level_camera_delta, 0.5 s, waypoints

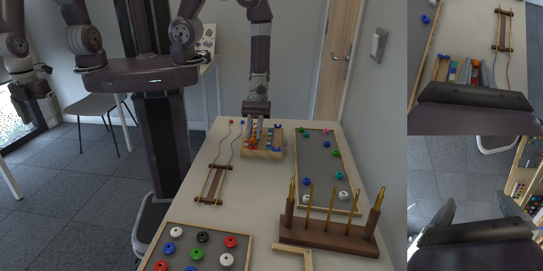R -534 316 739, 0 100 0, 100 0 -3, 94. L 135 444 761, -20 71 -68, -96 -1 27, 21. Base. Camera 519, -4 49 87, 100 8 0

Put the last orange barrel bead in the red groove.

R500500500 L501512501500500500497 B500500500
